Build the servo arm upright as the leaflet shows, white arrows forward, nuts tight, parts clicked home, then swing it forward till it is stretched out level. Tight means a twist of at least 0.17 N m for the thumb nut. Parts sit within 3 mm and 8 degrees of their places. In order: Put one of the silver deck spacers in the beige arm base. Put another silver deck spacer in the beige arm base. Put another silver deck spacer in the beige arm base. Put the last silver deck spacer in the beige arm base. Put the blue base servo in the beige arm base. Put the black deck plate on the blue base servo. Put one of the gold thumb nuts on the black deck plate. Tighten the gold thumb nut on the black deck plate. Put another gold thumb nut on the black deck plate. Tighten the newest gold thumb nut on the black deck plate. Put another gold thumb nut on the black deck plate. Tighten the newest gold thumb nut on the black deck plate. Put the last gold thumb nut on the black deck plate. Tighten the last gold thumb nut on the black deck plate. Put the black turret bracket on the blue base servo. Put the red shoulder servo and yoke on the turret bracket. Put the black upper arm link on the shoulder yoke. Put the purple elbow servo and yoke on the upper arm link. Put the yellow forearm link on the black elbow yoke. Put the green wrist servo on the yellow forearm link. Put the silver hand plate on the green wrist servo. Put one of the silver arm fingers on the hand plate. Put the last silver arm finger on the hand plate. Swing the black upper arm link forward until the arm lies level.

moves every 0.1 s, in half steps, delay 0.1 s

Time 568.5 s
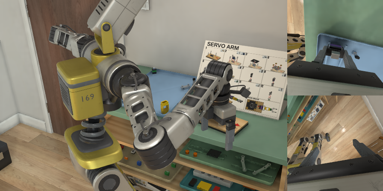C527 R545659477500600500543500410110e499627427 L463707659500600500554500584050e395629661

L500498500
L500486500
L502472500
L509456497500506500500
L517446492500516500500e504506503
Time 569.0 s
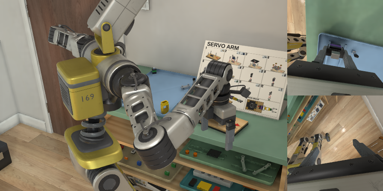C527 R545659477500600500543500410110e499627427 L463702659500600500555500584050e393629660

L528458488500524500500e520506513
L539476486500532500500
L545484482500536500500
L545486482500536500500
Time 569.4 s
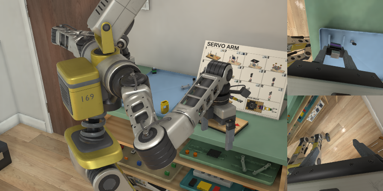C527 R545658477500600500543500410110e499627427 L469695657500600500568500573050e398629663

L545484482500536500500
L543482482500536500500
L543482480500536500500
L543482480498536498500
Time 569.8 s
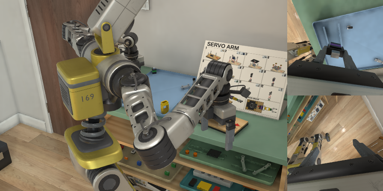C527 R545659477500600500543500410110e499627427 L480691652500600501588500548050e413626671

L545480481498536498500
L543478480500536500500
L543480480502536500500
L543480480500534500500
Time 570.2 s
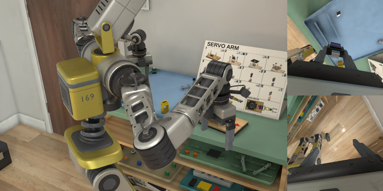C527 R545659477500600500543500410110e499627427 L489687648500600500597500525050e421624673

L541480480500534500500
L542480478500536500500
L542480478500536498500
L542480478498536498500e551482498
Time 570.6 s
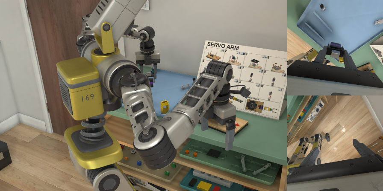C527 R545659477500600500543500410110e499627427 L499682643500600500600500494050e436621675

L542478478500536500500e551480498
L542478478500536500500e554482494
L542480478500536500500
L542480478500536500500
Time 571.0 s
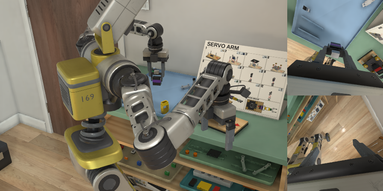C527 R545659477500600500543500410110e499627427 L509677638500600500594500467050e448617674

L540480476500536500500
L540480476500536498500
L540480476500534498500
L540480476500534500500
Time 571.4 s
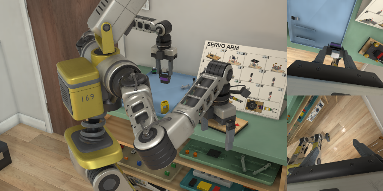C527 R545659477500600500543500410110e499627427 L518673633501600500581500442050e458614672

L540480476500536500500
L540480474500536500500
L538480473500536500500
L538480475500536500500
